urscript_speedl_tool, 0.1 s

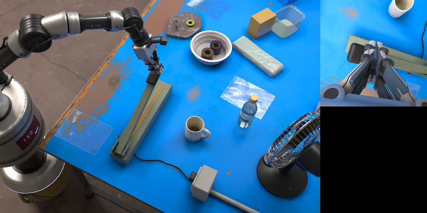R -26 1102 861, 32 94 -12, -36 0 -93, 0. Camera 1376, -1 85 53, 100 1 0

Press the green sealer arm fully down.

speedl(in_tool([-0.016, -0.034, 0.065, 0.00, 0.00, 0.00]), a=5)
rq_move(255)
